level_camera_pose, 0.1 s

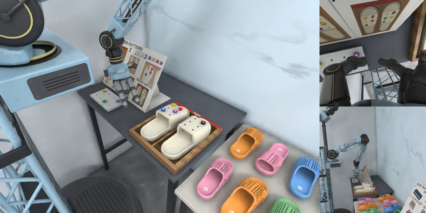R -183 540 793, 8 99 -12, 50 -14 -85, 26, tips 0 -26 158, 30 124 157, 0 23 160, -30 125 157. Camera 1399, 1 61 80, 100 -1 0
R454635448508599488550486415026t500500500i500500500m500500500r500500500

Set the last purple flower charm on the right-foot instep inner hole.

R448639454511599491572486432026
